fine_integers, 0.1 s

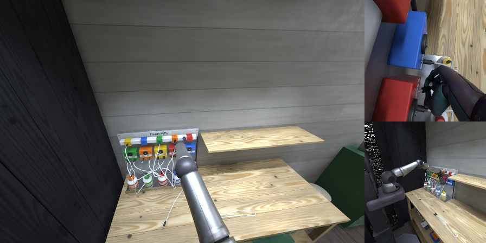R 823 78 232, 52 49 -70, -14 -76 -64, 0, tips 8 37 104, 19 55 107, 7 45 62, -10 44 56, -22 42 50. Base. Camera 34 143 1011, 87 -11 -47, -13 -99 0
82284,7750,23191,-23962,4207,-6192,0,758,3658,10429,1923,5491,10729,655,4536,6244,-1024,4368,5586,-2221,4218,5032,0,0,0

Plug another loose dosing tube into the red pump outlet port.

82440,7818,23227,-23959,4187,-6181,0,1966,5556,9331,2296,3603,9290,657,4534,6252,-1032,4370,5593,-2247,4189,4969,10,2,0
